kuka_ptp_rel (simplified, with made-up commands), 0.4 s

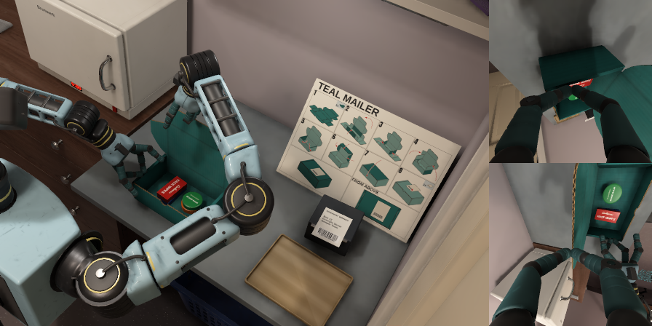R joints 103 31 -80 89 -84 81 57, 546 -39 296, 29 34 -89, -95 0 -31, 0, tips 19 -6 130, 19 7 130, -19 66 131, -19 -66 131. L joints 76 53 -89 123 -109 46 68, 445 33 95, 29 -58 -77, 94 1 34, 0, tips 19 8 131, 19 -5 129, -19 -59 132, -19 55 133. Torso joints 699. Base. Camera -191 -603 1139, 59 32 -74, 55 -83 9

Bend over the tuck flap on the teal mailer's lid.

R: PTP_REL {A1 -1.30, A2 0.12, A3 -0.60, A4 0.23, A5 -0.81, A6 -1.23, A7 -0.37}
L: PTP_REL {A1 -0.67, A2 -0.32, A3 -0.22, A4 -0.87, A5 -0.25, A6 -0.54, A7 -0.50}
L: SET_middle({middle_x 0.0, middle_y -4.7, middle_z -0.8})
L: SET_ring({ring_x 0.0, ring_y 5.1, ring_z -1.2})
